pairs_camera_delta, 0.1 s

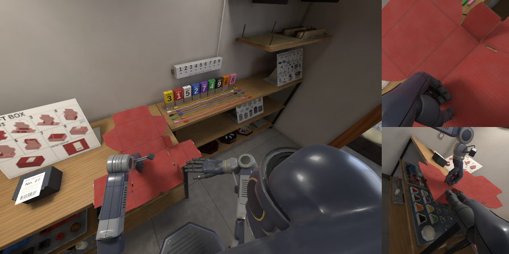R 60 252 652, -34 61 72, -93 -35 -13, 28, tips 55 104 74, 26 144 96, 5 150 107, -17 145 98, -39 121 88. L -264 219 672, 5 77 64, 32 60 -74, 15, tips 15 -32 124, 21 -62 125, 4 -63 125, -12 -63 121, -27 -64 109. Base. Head -28 46. Camera 1475, 0 -69 -72

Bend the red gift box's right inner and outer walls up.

R: position x=+0 y=+0 z=+1 rotation rx=-0.1 ry=+0.0 rz=+0.0 grip=+1 index index_x=+1 index_y=+0 index_z=+0 middle middle_x=+0 middle_y=+3 middle_z=-4 little little_x=+0 little_y=-1 little_z=-1 | L: position x=+0 y=+8 z=+6 rotation rx=-1.2 ry=-0.1 rz=-0.2 grip=+9 thumb thumb_x=+0 thumb_y=+0 thumb_z=+0 index index_x=+1 index_y=-17 index_z=+3 middle middle_x=+0 middle_y=+1 middle_z=+0 ring ring_x=+0 ring_y=+0 ring_z=+0 little little_x=+0 little_y=+0 little_z=+0 | base forward=+0 left=+0 turn_left=+0.0
